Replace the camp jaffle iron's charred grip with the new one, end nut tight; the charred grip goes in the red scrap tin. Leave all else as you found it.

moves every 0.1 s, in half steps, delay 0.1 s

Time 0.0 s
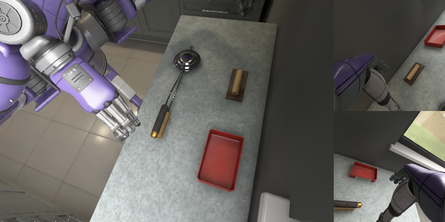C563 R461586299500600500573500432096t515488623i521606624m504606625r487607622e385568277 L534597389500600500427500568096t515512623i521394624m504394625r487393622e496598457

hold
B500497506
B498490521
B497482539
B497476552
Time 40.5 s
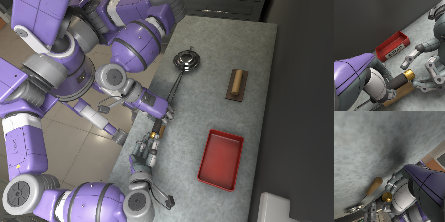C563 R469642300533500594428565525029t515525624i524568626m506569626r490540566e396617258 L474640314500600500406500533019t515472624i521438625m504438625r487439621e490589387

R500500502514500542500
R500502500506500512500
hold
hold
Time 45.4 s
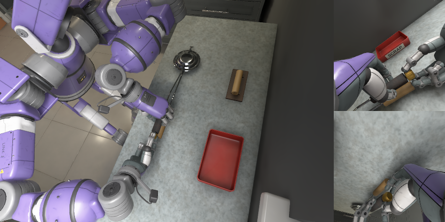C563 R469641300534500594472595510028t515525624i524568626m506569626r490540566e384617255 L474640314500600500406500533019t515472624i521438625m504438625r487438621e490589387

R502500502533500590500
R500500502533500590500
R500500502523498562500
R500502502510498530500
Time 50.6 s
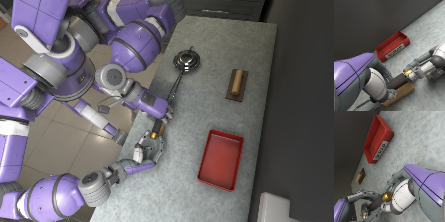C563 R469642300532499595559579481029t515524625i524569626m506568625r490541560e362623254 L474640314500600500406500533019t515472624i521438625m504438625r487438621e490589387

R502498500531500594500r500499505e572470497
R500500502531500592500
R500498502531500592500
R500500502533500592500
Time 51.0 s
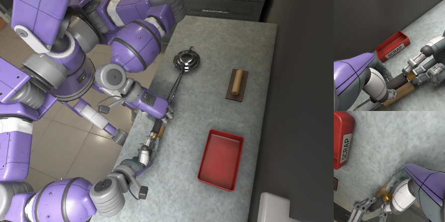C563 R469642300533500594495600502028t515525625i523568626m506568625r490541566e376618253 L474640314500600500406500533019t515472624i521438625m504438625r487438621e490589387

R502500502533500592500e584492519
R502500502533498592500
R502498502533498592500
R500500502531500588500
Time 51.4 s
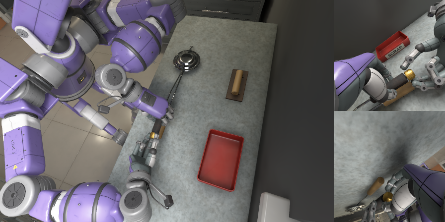C563 R469641300533500594434572523028t515525625i523568626m506568625r490541566e394616257 L474640314500600500406500533019t515472624i521438625m504438625r487438621e490589387

R500502502521500560500
R500500502510500526500
hold
hold
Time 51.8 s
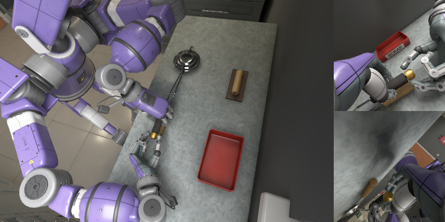C563 R469641300533500594414540531028t515525625i523568626m506568625r490541566e404619262 L474640314500600500406500533019t515472624i521438625m504438625r487438621e490589387

R500502500t500502500i500498500m500498500
R500502498498500498500t500506500i500494500m500495500
Rm500495500
R500500500500500498500t500505500i500494500m500494500
Rt500500499i500494500m500494500
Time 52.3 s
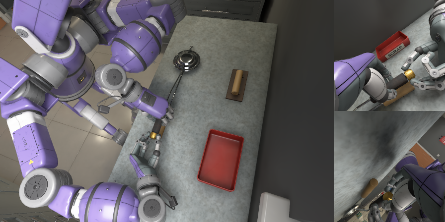C563 R469642300533500594414541530020t515529625i523563626m506564626r490541566e404619262 L474640314500600500406500533019t515472624i521438625m504438625r487438621e490589387

R500500500500498496500i500494500m500499500
R500500500496500490500t500506499i500498499m500498499
R500498502492500480500t501514497i499496498m499496498r500500498
R500498500481500446500t501516496i499496497m499494497r500500497e460480478
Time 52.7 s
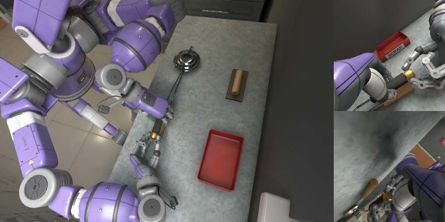C563 R469642300533500594416545529017t515528624i524560626m507562626r490541566e403619262 L474640314500600500406500533019t515472624i521438625m504438625r487438621e490589387

R500500500471500412500t501514496i499494497 Lt499486496
R498500500465500396500t500514496i499493498m500493497r500500497
R498502498463500396500t500515495i499493498r500500497
R498502498461500392500t500517495i498492498m500493497e400506479
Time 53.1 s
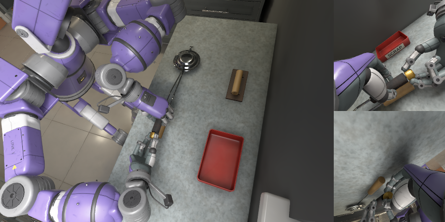C563 R469641300533499594452586518014t516531624i524560625m506561625r490541563e391616256 L474640314500600500406500533019t515472624i521438625m504438625r487438621e490589387

R498502500461500392500r500500497
R498502500463500394500t499518494
R498502498463500392500r500501497
R498502498465500394500e426532507
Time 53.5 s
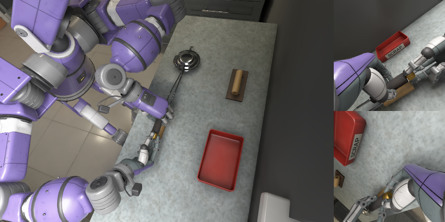C563 R469641300532500595527596491014t517531624i523560625m505560625r490541559e371619253 L474640314500600500406500533019t515472624i521438625m504438625r487438621e490589387

R498504498467502398500
R498504498467502404500r500501498
R498504498469500408500
R500504496475502430500t498516495r500501499
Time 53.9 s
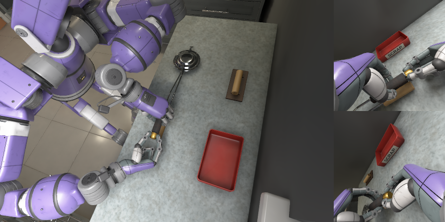C563 R469641300532500595584547472014t517532624i524560625m505561625r490542557e358628256 L474640314500600500406500533019t515472624i521438625m504438625r487438621e490589387

R500504494490502466500
R500504496498502490500
hold
hold
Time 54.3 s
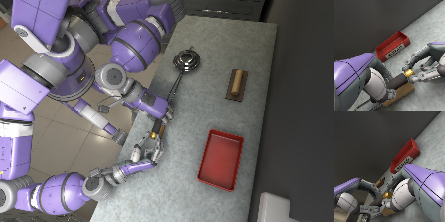C563 R469641300532500595594515468014t516532624i524560626m505561625r490543556e356639260 L474640314500600500406500533019t515472624i521438625m504438625r487438621e490589387

R500500500500500500500t497516495
hold
hold
hold
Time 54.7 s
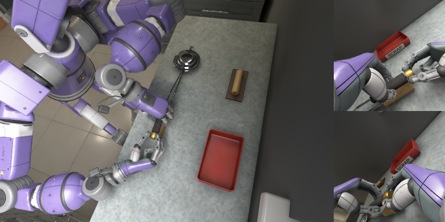C563 R469641300533501595594514468014t515532624i524560626m505561625r490543556e356639260 L474640314500600500406500533019t515472624i521438625m504438625r487438621e490589387

R500504498502500502500t499510497i499495498m500495498
R500506496502500504500t500502500i500499500m500499500
R502506498502500508500t500499500i500501500m500501500
R502504498506500518500t500499500i500501500m500502500
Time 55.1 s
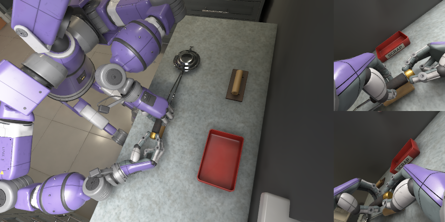C563 R469641300532500595593516468015t516531624i524561626m505562625r490543556e356639260 L474640314500600500406500533019t515472624i521438625m504438625r487438621e490589387

R500502500516500546500t500499500i499502500m500503500
R500500502525500572500t500499500i500502500m500503500
R500500500529500586500t500496500i500507500m500505500r500499503
R500502498531500592500t500495500i500506500r500498506
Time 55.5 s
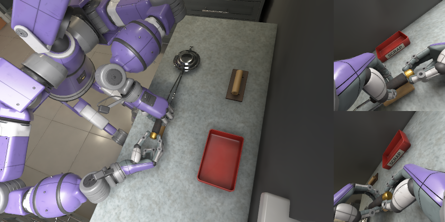C563 R469641300532499595584546472020t515529625i523563626m505564625r490543556e358629256 L474640314500600500406500533019t515472624i521438625m504438625r487438621e490589387

R500500498531500594500t500497500i500504500m501503500r500497507
R502498500531502594500r500499506e564466493
R502500500531500594500r500500504
R500500500531500590500r500500503
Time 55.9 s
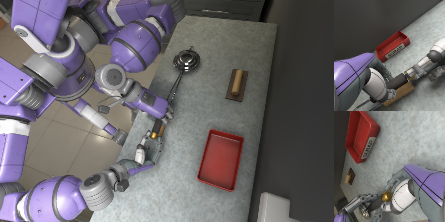C563 R469642300533500594534593489029t515525625i524569626m506568625r490540563e368620253 L474640314500600500406500533019t515472624i521438625m504438625r487438621e490589387

R500500502531500590500e580480507
R502498502533500592500
R502498502533500592500
R500500502533498592500
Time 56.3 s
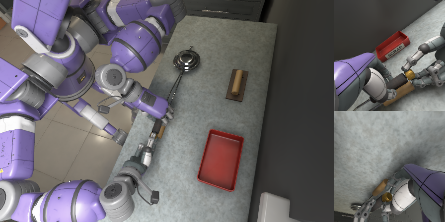C563 R469642300534500594469594511029t515525625i524569626m506568625r490540566e385616255 L474640314500600500406500533019t515472624i521438625m504438625r487438621e490589387

R500500502533498592500
R502500504531500588500
R500500502521500556500
R500502502508500520500
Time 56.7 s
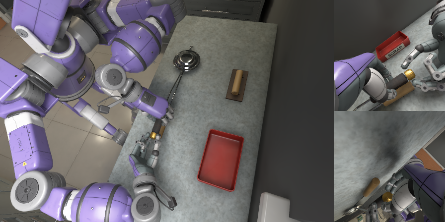C563 R469641300533501594418550529029t515525625i524569626m506568625r490540566e402618261 L474640314500600500406500533019t515472624i521438625m504438625r487438621e490589387

hold
R500500502
R500500500t500504500i500496500m500498500
Rt500506500i500493500m500495500
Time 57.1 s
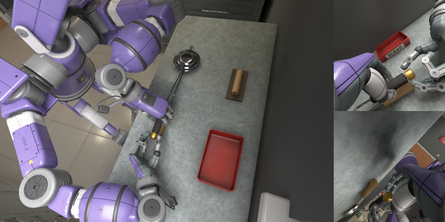C563 R469642300533500594414541530029t515525625i524569626m506568625r490540566e403619262 L474640314500600500406500533019t515472624i521438625m504438625r487438621e490589387

Rt500506500
Rt500506500i500493500m500495500
Rt500500499i500493499m500495500
R500500500500498498500i500497499m500495500 Lt501486496i499506498m501505498
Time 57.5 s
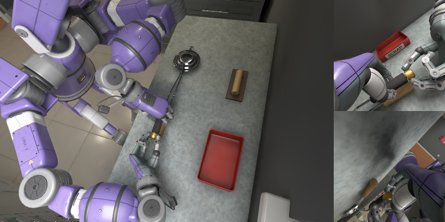C563 R469642300533500594414541530018t515529625i524562626m506563625r490540566e403619262 L474640314500600500406500533019t515472624i521438625m504438625r487438621e490589387

Rt500506499i499496499m500499500
R502500500498500492500t501514497i499495498m500498498r500500499e496490498
R500500500494500482500t501520495i498492498m499495497r500500497
R500500500481500450500t501521493i498490496m499493496
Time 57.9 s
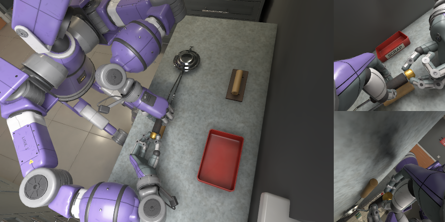C563 R469642300533500595415544530016t515530625i524560626m506562626r490540566e403618262 L474640314500600500406500533019t515471624i520438625m505438625r487438621e490589387

R500500500471500416500t501520494r500500497
R498500500463500396500t501519494m500493497r500500497
R498500500461500390500e400496469
R498500500463500392500i499491497r500500497
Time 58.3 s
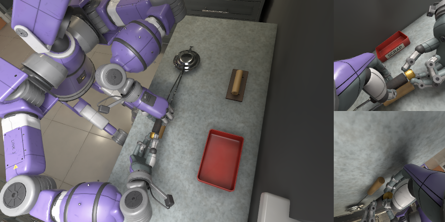C563 R469642300533500595450585517014t516531625i524559625m505561624r490540562e391616257 L474640314500600500406500533019t515472624i520438625m505438625r487438621e490589387

R498502500463500394500
R498502500463500394500r500501497
R498502498463500394500e410520499
R498502498465500396500
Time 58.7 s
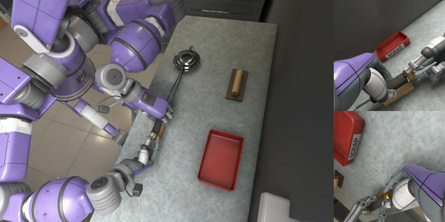C563 R469641300532500595526596492013t516531625i525558625m506560624r490540559e371619253 L474640314500600500406500533019t515472624i520438625m505438625r487438621e490589387

R498502498465500396500t499519494r500501498
R498502498467502400500
R498504498469502408500
R498504496475502426500i497491497r500502499
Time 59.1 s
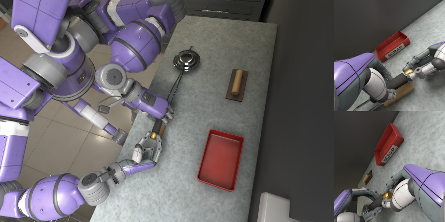C563 R469641300532500595583549473013t516532625i525559625m506561625r490542556e358628255 L474640314500600500406500533019t515471624i520438625m505438625r487438621e490589387

R500504496486502460500
R500504496
hold
hold
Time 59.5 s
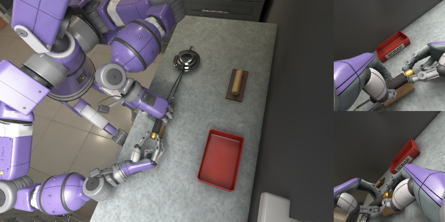C563 R469641300532501595594515468013t516532625i524560626m506561625r490544555e356638259 L474640314500600500406500533019t515471624i520438625m505438625r487438621e490589387

R500500500500500500500
hold
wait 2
R500504498t499511497i499493498m500495498
R500506498502500502500t500503500i500498500m500499500
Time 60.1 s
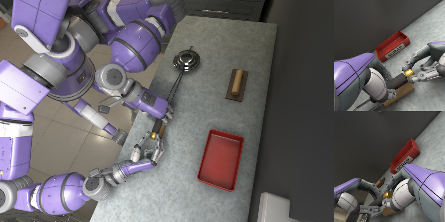C563 R469641300532501595594515468013t516532625i524560626m506561625r490544555e356638259 L474640314500600500406500533019t515471624i520438625m505438625r487438621e490589387

R500504498504500508500t500499500i500501500m500501500
R500504500506500520500t500499500i499502500m500502500
R502502502514500546500t499499499i499502499m500502499
R500502502525500572500t499498500i499502500m500503500
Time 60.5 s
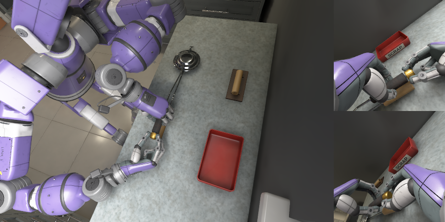C563 R469641300532500595592522469017t516530625i525562626m506562625r490544555e356636258 L474640314500600500406500533019t515471624i520438625m505438625r487438621e490589387

R500498500529500586500t499495499i500507499m500506500r500499503
R500500498531500592500t500495500m500504501r500497506
R500500498531502592500t500497500i500504500r500497507
R500500498531502592500m501501500r500498507e564466493
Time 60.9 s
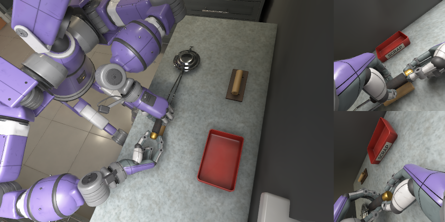C563 R469642300532499595564574479027t515526624i524568625m506568625r490542558e362623254 L474640314500600500406500533019t515471624i520438625m505438625r487438621e490589387

R502500500531500592500
R502498502531498592500t500501500r500500503
R500498502531498594500
R500498502531500592500r500500501e584488515
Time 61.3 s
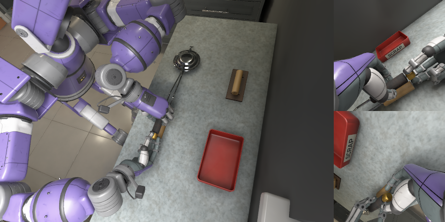C563 R469642300533500595501600500029t515525625i524569626m506568625r490540565e377617253 L474640314500600500406500533019t515471624i520438625m505438625r487438621e490589387

R500500502531500590500
R500500502533500590500
R502500502533500592500e580506531
R502500502531500588500
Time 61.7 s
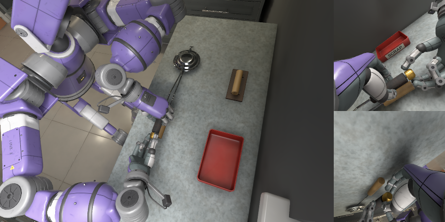C563 R469642300533500594440577521028t515525625i524569626m507568625r490540566e394616257 L474640314500600500406500533019t515471624i520438625m505438625r487438621e490589387

R500500502521498556500
R498502502508498522500
hold
hold
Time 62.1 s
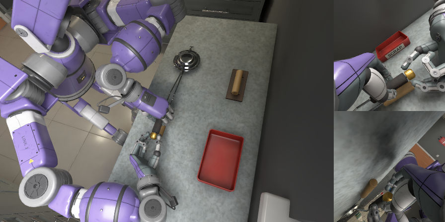C563 R469642300532500595414541530028t515525625i524569626m507568625r490540566e404618262 L474640314500600500406500533019t515471624i520438625m505438625r487438621e490589387

Rt500503500i500496500m500498501
R502500500t500506500i500493500m500496501
Rm500495500
R500500500500500498500t500505500i500493500m500494500
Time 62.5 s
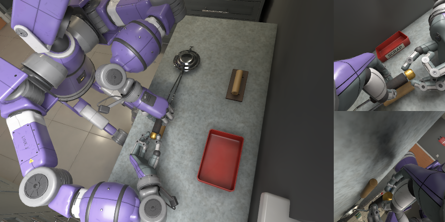C563 R469641300532500595414541529021t515529625i524564626m507566626r490540566e404618262 L474640314500600500406500533019t515471624i520438625m505438625r487438621e490589387

Rt500500499i500493499m500494499
R500500500500500498500i500498499m500494499
R500500500496500492500t500507499i499496499m500498499
R500500500492500478500t501515497i499495498m499497498r500500498
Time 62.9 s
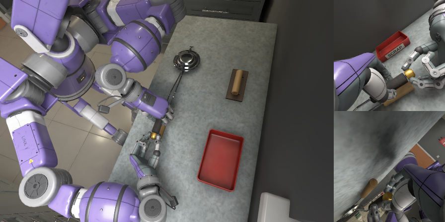C563 R469642300532500595414543529017t515528624i524560626m507561626r490540566e404618262 L474640314500600500406500533019t515471624i520438625m505438625r487438621e490589387

R500500500481502444500t501519495i498492498m499495498r500500497
R500500500471500414500t501515496i499493498e430486469
R498500500465500398500t501515495m500494497r500500497
R498500500463500394500t501517495i499492497m500493497r500500497e404498471
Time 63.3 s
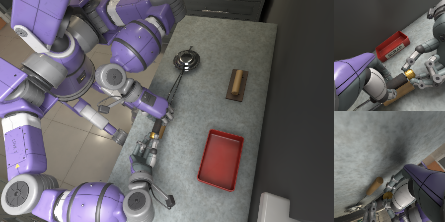C563 R469641300533500595444580520014t516531625i524559626m506561625r490540563e396616258 L474640314500600500406500533019t515471624i520438625m505438625r487438621e490589387

R498502498463500394500t500518494
R500502498463500394500i498492497r500500497
R500502498463500392500e406518493
R498502498463500392500r500501497
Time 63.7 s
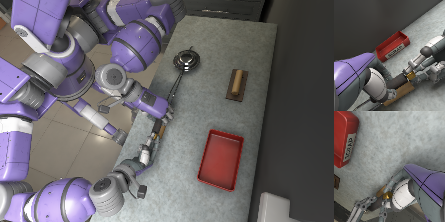C563 R469641300532500595518598494013t516531625i524559625m506561625r490540559e376618253 L474640314500600500406500533019t515471624i520438625m505438625r487438621e490589387

R498502498465500394500
R498502498467500398500 Lt499486496i501506499m499504499
R498502500467502402500r500501499
R498504498469502408500
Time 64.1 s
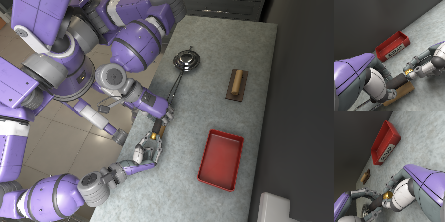C563 R469641300531500595580554474013t516532624i524559625m506561625r490541557e360625255 L474640314500600500406500533019t515471624i521438626m504438626r487438621e490589387

R498504496477502432500
R500504496490502466500t500517494i498491497r500501499
hold
hold
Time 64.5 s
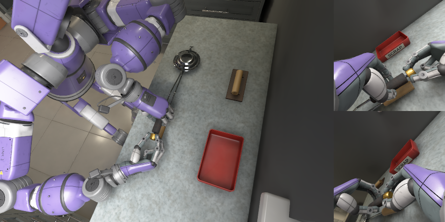C563 R469641300532501595594515468013t515532624i524559625m506562625r490543556e356638259 L474640314500600500406500533019t515471624i521438626m504438626r487438621e490589387

hold
R496502486 L498500494
R492502474 L496500486
R488500464m500491496e488510506 L492500482
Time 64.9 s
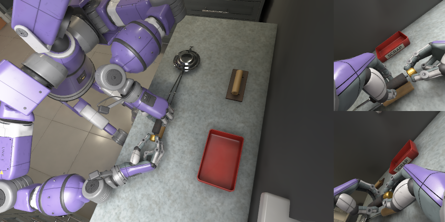C563 R468641298532501595593515468013t515532624i524559625m506562625r490543556e356639260 L474640313500600500406500533019t515471624i521438626m503438626r487438621e490589387

R488500464e490516508 L492500482
R492500478
Lt501486496i500506498m501505498
R500500500 L500500500
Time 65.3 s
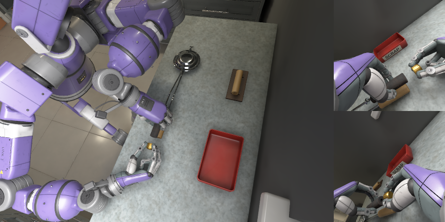C563 R466641292532500595593515468013t515532624i524559625m506562625r490543556e353640261 L473640311500600500406500533019t515471624i521438626m504438626r487438621e488589384

hold
R498500496 L498500494
R492500476 L490500472
R484500454502500502500e492506506 L481500448
R477500434 L477500434
